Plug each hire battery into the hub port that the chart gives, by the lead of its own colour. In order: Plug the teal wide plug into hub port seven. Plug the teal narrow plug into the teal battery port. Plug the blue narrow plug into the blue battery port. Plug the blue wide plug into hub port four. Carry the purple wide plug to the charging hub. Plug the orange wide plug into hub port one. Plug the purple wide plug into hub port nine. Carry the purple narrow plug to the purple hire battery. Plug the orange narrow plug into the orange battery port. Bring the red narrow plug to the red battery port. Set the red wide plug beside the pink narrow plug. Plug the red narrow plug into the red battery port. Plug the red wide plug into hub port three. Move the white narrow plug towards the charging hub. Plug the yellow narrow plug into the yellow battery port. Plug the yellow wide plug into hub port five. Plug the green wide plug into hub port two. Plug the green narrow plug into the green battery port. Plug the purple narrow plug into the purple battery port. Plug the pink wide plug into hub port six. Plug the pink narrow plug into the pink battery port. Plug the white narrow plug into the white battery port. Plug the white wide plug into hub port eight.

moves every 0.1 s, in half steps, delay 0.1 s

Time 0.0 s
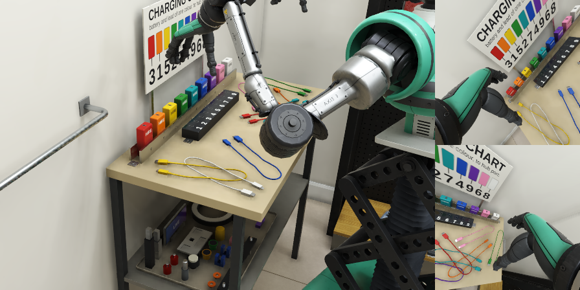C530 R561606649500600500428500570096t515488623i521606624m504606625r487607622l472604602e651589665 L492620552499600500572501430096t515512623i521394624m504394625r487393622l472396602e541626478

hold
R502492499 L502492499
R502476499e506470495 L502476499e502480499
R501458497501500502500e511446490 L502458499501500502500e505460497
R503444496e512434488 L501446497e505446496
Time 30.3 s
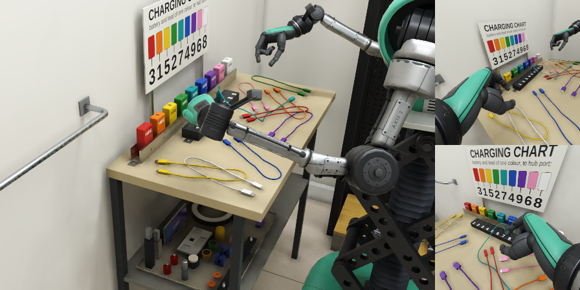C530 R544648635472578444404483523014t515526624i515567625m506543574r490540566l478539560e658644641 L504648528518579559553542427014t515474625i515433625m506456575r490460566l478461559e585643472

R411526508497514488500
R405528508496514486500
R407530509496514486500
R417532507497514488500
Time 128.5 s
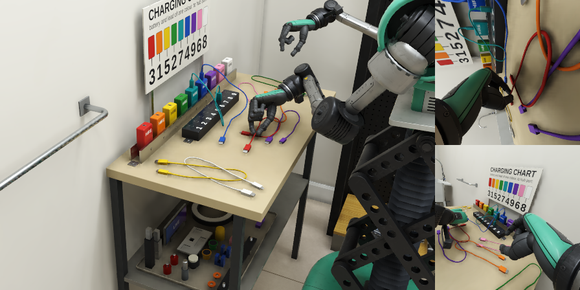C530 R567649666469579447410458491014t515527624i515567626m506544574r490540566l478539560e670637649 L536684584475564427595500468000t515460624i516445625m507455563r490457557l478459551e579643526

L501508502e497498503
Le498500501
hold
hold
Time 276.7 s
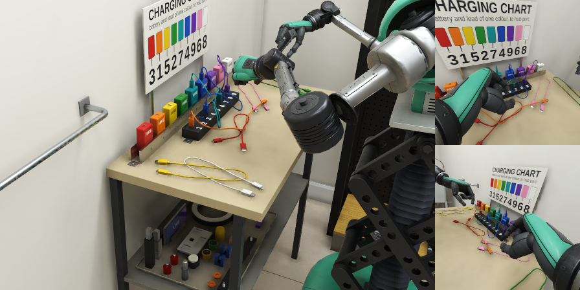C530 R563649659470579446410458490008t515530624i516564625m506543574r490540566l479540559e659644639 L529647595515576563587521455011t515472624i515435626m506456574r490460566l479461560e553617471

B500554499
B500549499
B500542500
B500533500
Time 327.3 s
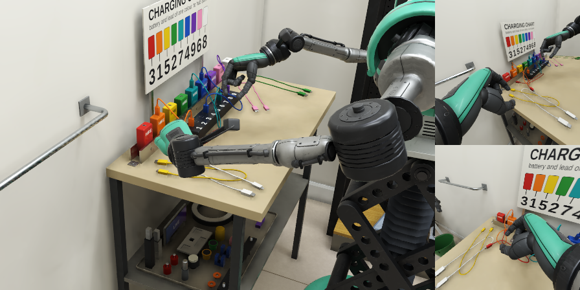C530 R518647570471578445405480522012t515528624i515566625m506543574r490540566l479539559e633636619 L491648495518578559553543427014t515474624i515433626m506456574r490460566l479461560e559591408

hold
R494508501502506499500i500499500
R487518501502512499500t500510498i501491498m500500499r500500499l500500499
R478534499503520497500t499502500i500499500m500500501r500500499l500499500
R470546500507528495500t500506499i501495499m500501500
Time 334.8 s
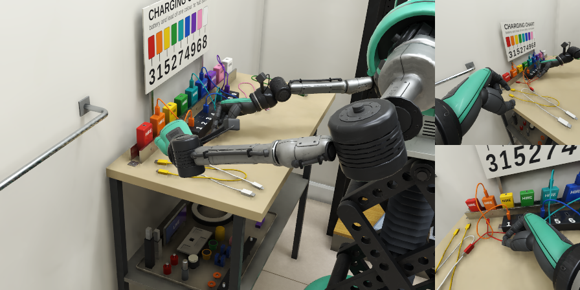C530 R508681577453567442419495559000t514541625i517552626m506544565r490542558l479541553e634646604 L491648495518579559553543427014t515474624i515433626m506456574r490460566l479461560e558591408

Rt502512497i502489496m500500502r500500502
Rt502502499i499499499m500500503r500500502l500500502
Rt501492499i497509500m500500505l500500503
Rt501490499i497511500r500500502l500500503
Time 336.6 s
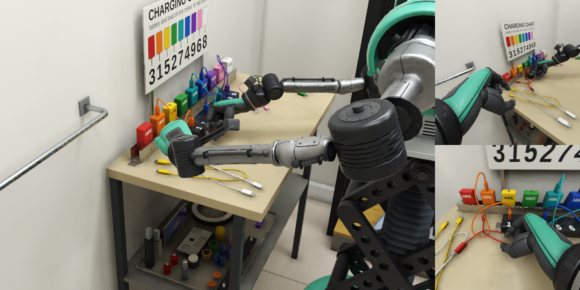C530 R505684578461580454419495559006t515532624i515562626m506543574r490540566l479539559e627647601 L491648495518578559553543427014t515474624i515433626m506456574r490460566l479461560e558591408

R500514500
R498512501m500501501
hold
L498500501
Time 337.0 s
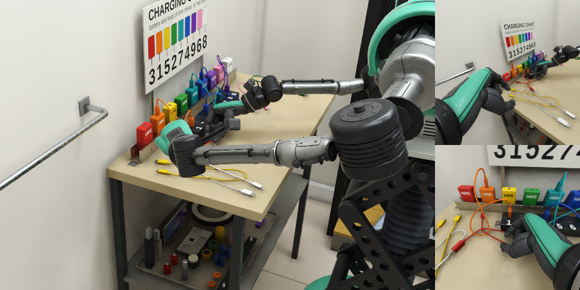C530 R505686578462581455419494559005t516532624i515562626m506543574r490540566l479539559e626647601 L491648495518579559553543427014t515474624i515433626m506456574r490460566l479461560e559591408

hold
Rt498499501
R498506501t498501501i500497500
R498504501t499503500i501494500
R498502501t499505500
Rt499505500i501494500
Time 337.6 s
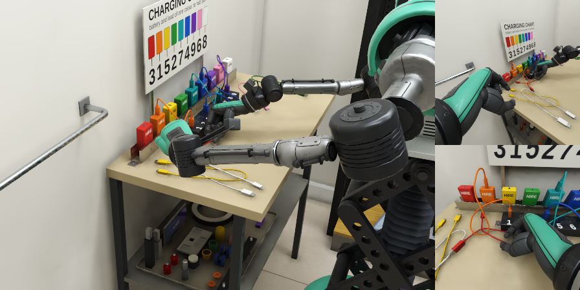C530 R505686578462581455419495559003t517533625i516559626m506543574r490540566l479539559e626647601 L491648495518579559553543427014t515474624i515433626m506456574r490460566l479461560e558591408

Rt498505500i500494500
Rt498505500i500494500
Rt498505500i501494499
Rt498507499i501494498
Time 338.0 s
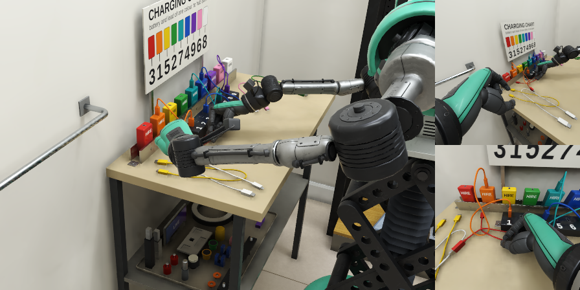C530 R505686578462581455419495559000t517538625i516553626m506543574r490540566l479539559e627647600 L491648495518578559553543427014t515474624i515433626m506456574r490460566l479461560e558591408

Rt498508499
hold
Rt499505498i501497499
R502504505500500500500t499509497i501493498m500500498r500501498l500500498
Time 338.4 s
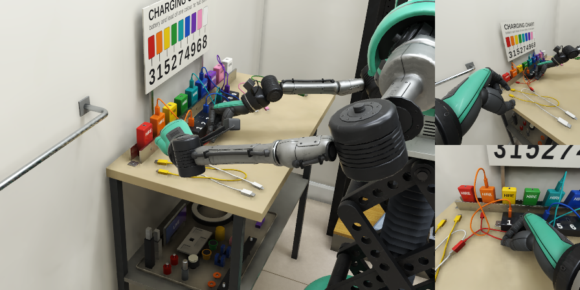C530 R505686578462581455419495559000t516541626i517552626m507543574r490540566l479539559e626647601 L491648495518579559553543427014t515474624i515433626m506456574r490460566l479461560e558591408

R510504507500502500500m500500497r500500497
R517502510t499508497m500500497r500500497l501500497
R525502513500504500500m500500497r500500497
R528502514m500500497r500500497l501501498e527500512
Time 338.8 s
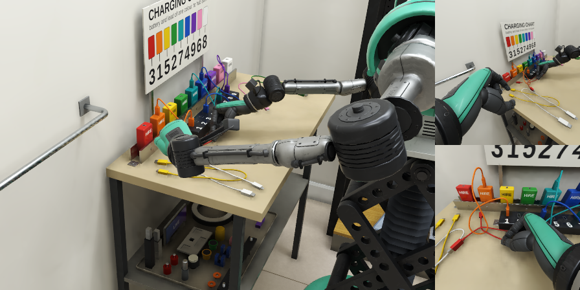C530 R506686579462581455420495560000t517542625i516552626m507543571r490540563l479539557e628647601 L491648495518578559553543427014t515474624i515433626m506456574r490460566l479461560e558591408

R528502514500504500500m500500497l500501498e527500512
R528502514500504500500m500500497r500501498
R528502514500504500500m500501498l500500498
R528502514500504500500
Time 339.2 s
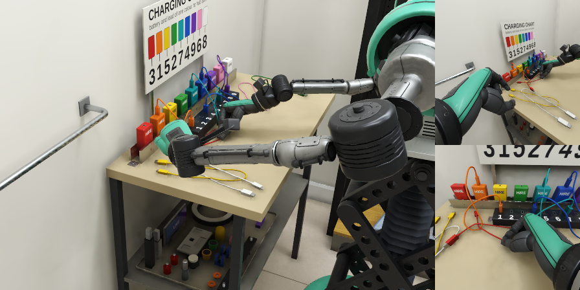C530 R513686582460581457422494562000t517542625i517552626m507543567r490541560l479540554e634647603 L491648495518578559553543427014t515474624i515433626m506456574r490460566l479461560e558591408

R529502511500504500500
R533502510500506500500
R537502505500506500500
R541502504499506498500
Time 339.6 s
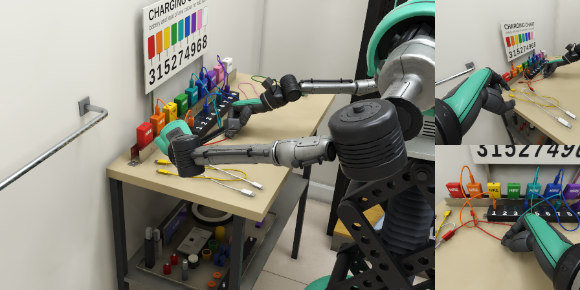C530 R518686584458581458424494565000t517541625i517552626m506544567r490541559l479540553e641648603 L491648495518578559553543427014t515474624i515433626m506456574r490460566l479461560e558591408

R543502503499506498500
R542502501500506500500
R542502501500506500500
R542502501500504500500
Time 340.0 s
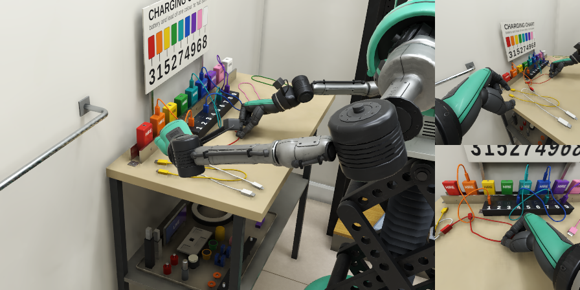C530 R526686585457581460427494568000t517542625i517552626m506544567r490541559l479540553e649648602 L491648495518578559553543427014t515474624i515433626m506456574r490460566l479461560e558591408

R542502501500506500500
R542502501500506500500e540492497
R542502501500506500500
R542502501500506500500
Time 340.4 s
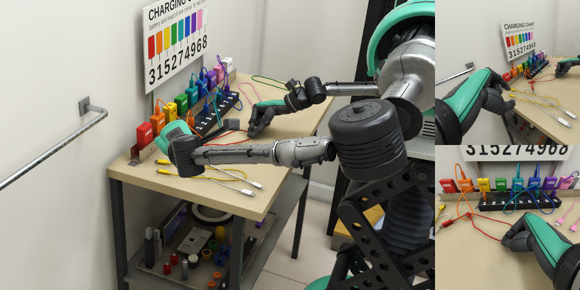C530 R535686585455580462430494571000t517542625i517552626m506544567r490541559l479540553e658647601 L491648495518578559553543427014t515474624i515433626m506456574r490460566l479461560e558591408

R542502501
R533502501499504498500
R524502500
R513502499500502500500
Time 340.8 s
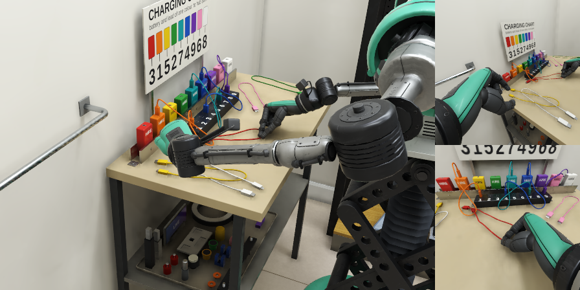C530 R543686585453581463433495574000t517542625i517552626m506544567r490541559l479540553e666645600 L491648495518578559553543427014t515474624i515433626m506456574r490460566l479461560e558591408

hold
hold
hold
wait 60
R503502501
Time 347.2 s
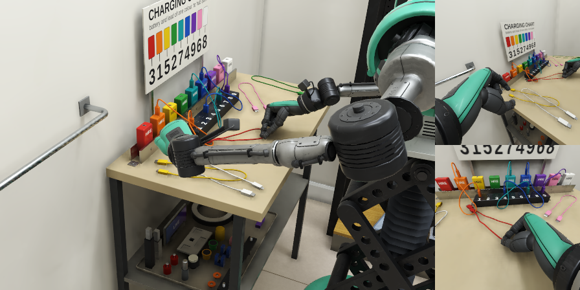C530 R544686585453580464433494574000t517542625i516552626m506544567r490541559l479540553e667644599 L491648495518578559553543427014t515474624i515433626m506456574r490460566l479461560e558591408

R510502507
R519502513
R530502519
R536502523
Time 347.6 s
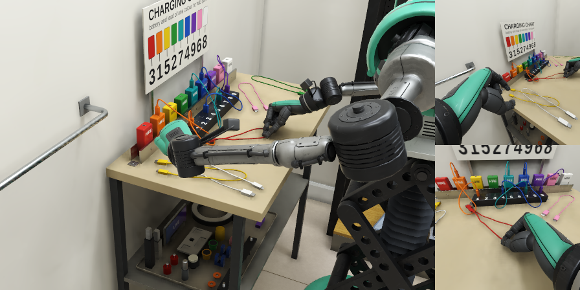C530 R547686587453580464433494574000t517542625i517552626m506544567r490541559l479540553e669643600 L491648495518578559553543427014t515474624i515433626m506456574r490460566l479461560e558591408

R537502525
R538502527
R538502527e531466521
R537502525e531466521
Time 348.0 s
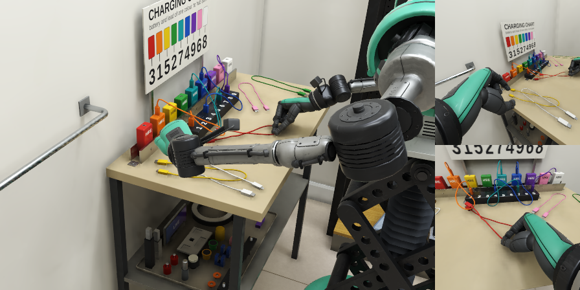C530 R554686592453580464433494574000t517542625i517552626m506544567r490541559l479540553e676638603 L491648495518578559553543427014t515474624i515433626m506456574r490460566l479461560e558591408

R537502525
R539502524
R540502526
R538502527
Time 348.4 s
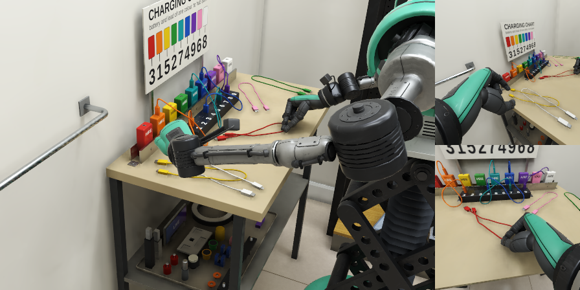C530 R562686597453580463433494574000t517542625i517552626m506544567r490541559l479540553e683631607 L491648495518578559553543427014t515474624i515433626m506456574r490460566l479461560e558591408

R538502527
R537502525
R537502525
R537502525
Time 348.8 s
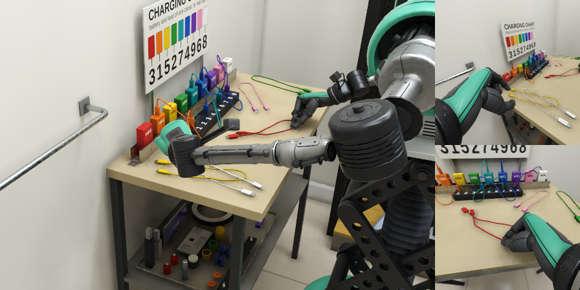C530 R570686602453580463433494574000t517541625i517552626m506544567r490541559l479540553e689624608 L491648495518578559553543427014t515474624i515433626m506456574r490460566l479461560e558591408

R530502519
R522502514
R512502508
hold
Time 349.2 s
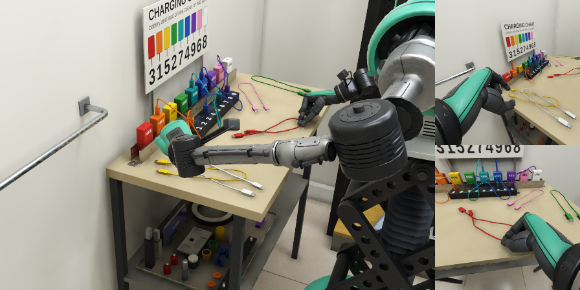C530 R575686606453580463433494574000t517542625i517552626m506544567r490541559l479540553e693618609 L491648495518578559553543427014t515474624i515433626m506456574r490460566l479461560e558591408

hold
hold
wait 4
R501490502
R501476502t498502499i500498499m500500502r500500501l500500501
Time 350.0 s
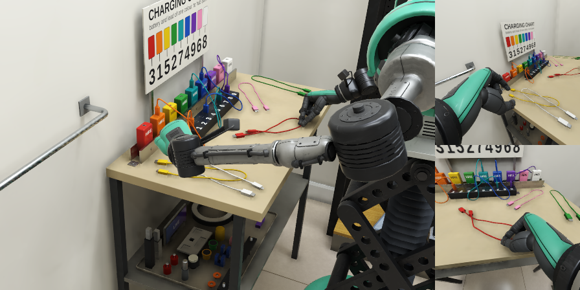C530 R575686606453580463433494574000t517541625i517552626m506544567r490541559l479540553e693618609 L491648495518578559553543427014t515474624i515433626m506456574r490460566l479461560e558591408

R500458500t498492499i499508500m500499505r500500502e504472518
R500448500t499486500i498517501m500500506r500497504l500499505e504466520
R500444500t499487500i498515500m500500506r500498504e506464519
R500446500i499509499m500500502l500499504e506466515
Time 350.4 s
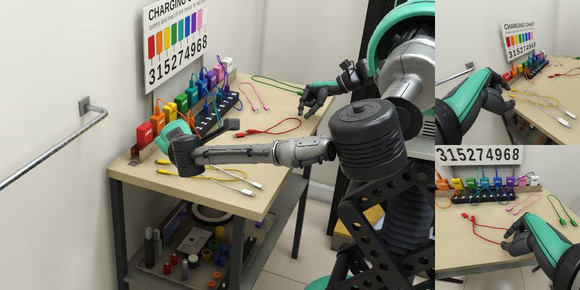C530 R575677606453580463433495574006t515532625i515562626m507544572r491539563l479539556e694612612 L491648495518578559553543427014t515474624i515433626m506456574r490460566l479461560e558591408

R500456500m500500501e505472511
R500468500r500501501e502482505
R499484498r500501501e502492504
Rr500501501
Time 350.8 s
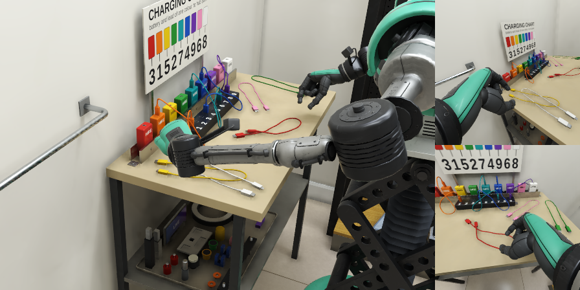C530 R575668606453580463432494574014t515526625i515567625m507544574r490539565l478539559e695606614 L491648495518578559553543427014t515474624i515433626m506456574r490460566l479461560e558591408

R500498500
Rr500500501
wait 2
Re502508490
Re509524472
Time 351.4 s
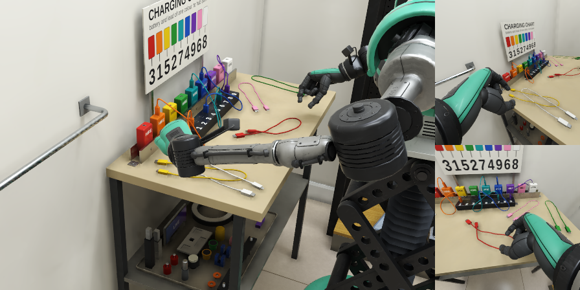C530 R575668606453580463432495574014t515526625i515567625m507544574r491540566l478539559e696606614 L491648495518579559553543427014t515474624i515433626m506456574r490460566l479461560e559591408

Re512540453
Re512544449
Re510542448
Re505544443
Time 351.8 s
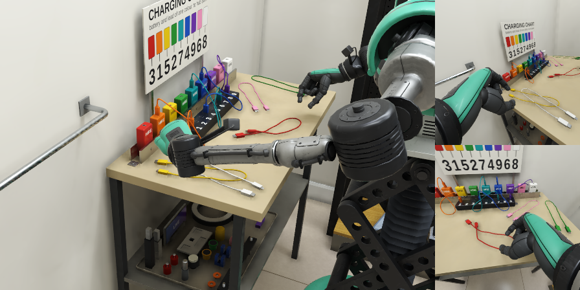C530 R575668606453580463433494574014t515526625i515567625m507544574r491540566l478539559e698613606 L491648495518579559553543427014t515474624i515433626m506456574r490460566l479461560e558591408

Re501546438
R499500498e498546435
Re492546432
Re488544429
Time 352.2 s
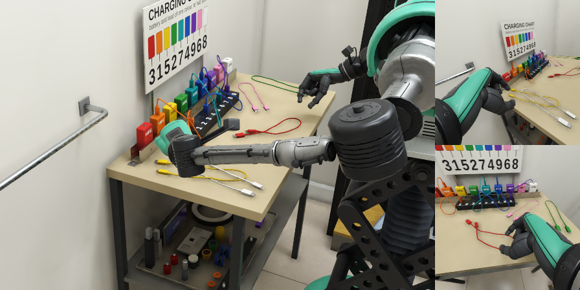C530 R576668606453580463433495574014t515526625i515567625m507544574r491540566l478539559e698622593 L491648495518579559553543427014t515474624i515433626m506456574r490460566l479461560e558591408

Re480546426
R498500501e474546422
R498498501500498500500e473538433 L502500504t500498500i500502500
R495494504501494502500e483520477 L507500516495502504500t500493499i500506499m500500498r500500499l500500499
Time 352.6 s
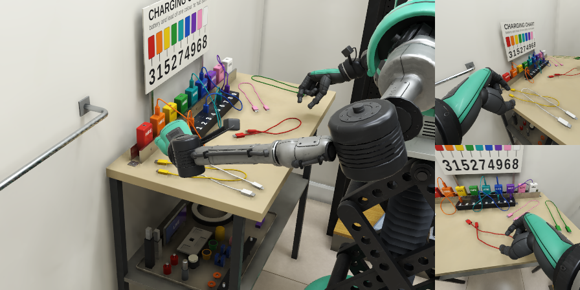C530 R575668606453581463433495574014t515526625i515567625m507544574r491540566l478539559e695632578 L491648495518579559553543427014t515474624i515433626m506456574r490460566l479461560e558591408

R490492511504488505500 L515504535491502509500t500499500i499501500m500501500r499500500l499500500
R484488522505480507500 L528508558483504516500m500500501
R478482529507476510500 L538510575478506520500i500498500m500500501
R474478531507472510500 L539510583477508521500l501500500
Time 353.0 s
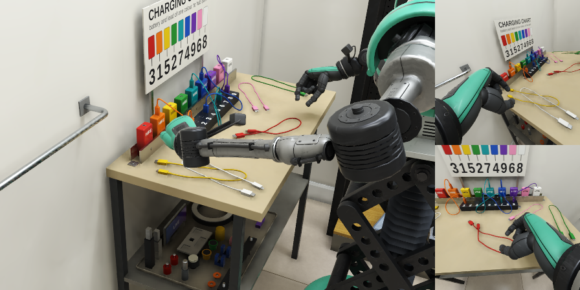C530 R573667608454580461427491567014t515526625i515567625m507544574r491540566l478539559e692634580 L494649501514583554549541423010t515471624i515435625m506457574r490460566l478461560e558591408

R474478531507472510500 L538510582477508523500r501500500l501500500
R474478529507472512500 L537510580477508523500
R474478529507472512500 L537510578477506523500
R474478531509472509500 L539512579478506525500
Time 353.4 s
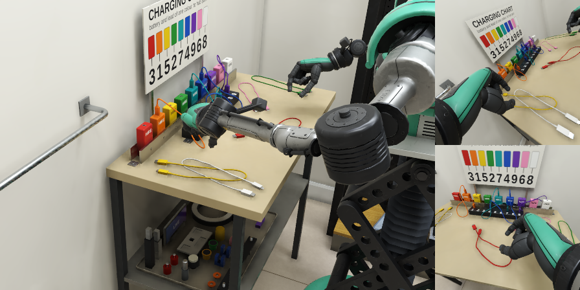C530 R569663614457579457417483553014t515526625i515567625m507544574r491540566l478539559e690630598 L501652516504591540540535415011t515472624i515435625m506457574r490460566l479461560e554595412

R472476532507470512500 L541514583480508529500
R471476533508468514500 L540514585481510530500
R469474533508466514500 L540512585481512532500
R469474533507466512500 L540514585482512534500e466554572
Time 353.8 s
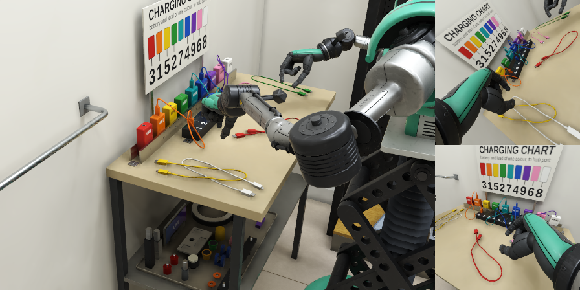C530 R562657621461578452409472529014t515526625i515567625m507544574r491540566l478539559e682628610 L510655536487596524527527408011t515472624i515435625m506457574r490460566l479461560e546604421

R469474533507466512500 L540514585482512534500
R470476531510468513500 L542512584484512533500
R472476530509470511500 L543514582486512532500
R478480525507476510500e450492531 L542516580486514532500
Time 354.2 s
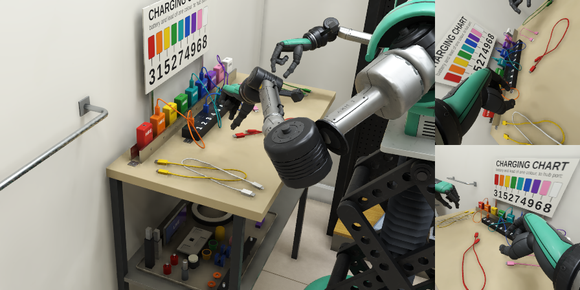C530 R556653627466578447407464507014t515526625i515567625m507544574r491540566l478539559e669630619 L517658551469594515514520403011t515472624i515435625m506457574r490460566l479461560e540615438

R486484517503484507500e465492520 L541516578489514533500
R491492509502490504500 L541516578491516534500
R496496502 L542516575493516534500
L539516574493516534500
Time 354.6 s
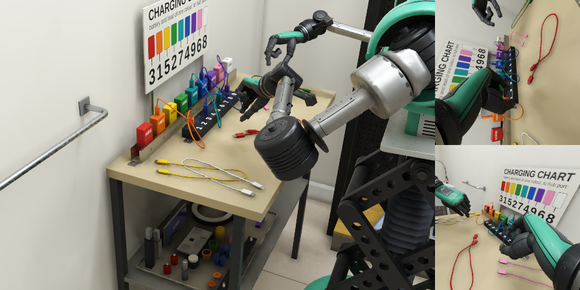C530 R552649632470578445410458490014t515526625i515567625m507544574r491540566l478539559e661628624 L526661570446583511499512401011t515472624i515435625m506457574r490460566l479461560e538624457

L539518574492516532500
L536522567493514529500e511514574
L529528555494512527500
L520536535495510519500
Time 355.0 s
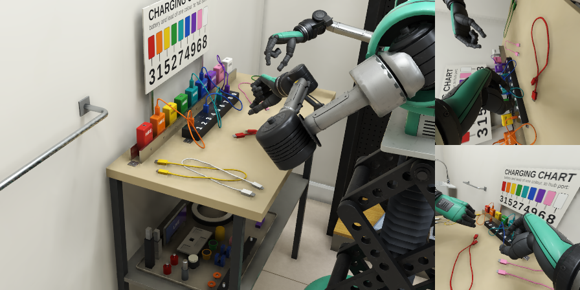C530 R552649632470578445410458490014t515526625i515567625m507544574r491540566l478539559e661629624 L533665586429569513486504401011t515472624i515435625m506457574r490460566l479461560e541628475

L510542517499508512500
L504540505501504506500
L502532499
L500518500500502500500
